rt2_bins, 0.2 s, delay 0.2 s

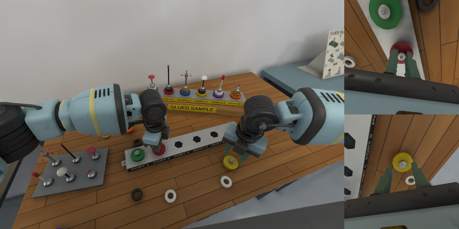R 382 -264 66, 0 -1 -100, -69 -73 1, 43. L 464 0 54, -1 -1 -100, 93 -36 0, 17. Base. Head -8 45. Camera 167 -11 519, 70 -10 -71, -14 -99 0

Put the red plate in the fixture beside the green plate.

0 128 128 128 128 128 128 155 128 128 129 128 128 128 177 128 128 128 128 128
